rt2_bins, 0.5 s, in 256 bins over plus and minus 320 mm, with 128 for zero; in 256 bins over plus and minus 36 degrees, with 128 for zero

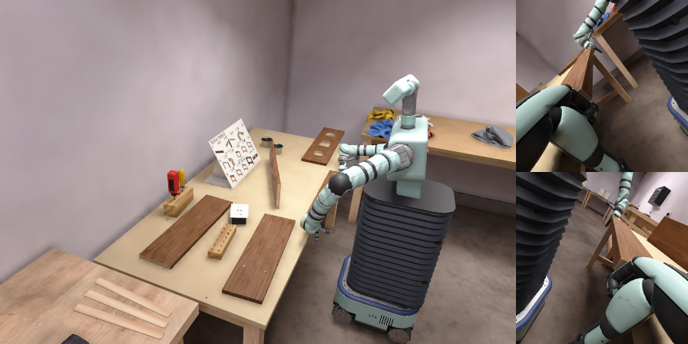R 339 -313 684, -26 29 -92, 21 95 24, 36, tips 13 -14 102, 17 35 53, 5 34 51. L 355 275 681, -10 -30 -95, -14 95 -29, 38, tips 13 14 102, 17 -37 49, 5 -37 48. Base. Camera 117 1752 1787, 32 -82 -47, -92 -38 4

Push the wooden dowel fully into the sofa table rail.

0 128 124 128 136 128 121 140 128 128 128 128 128 128 129 126 130 128 133 128 121 127 131 134 128 128 128 129 128 131 128 128 132 128 128 128
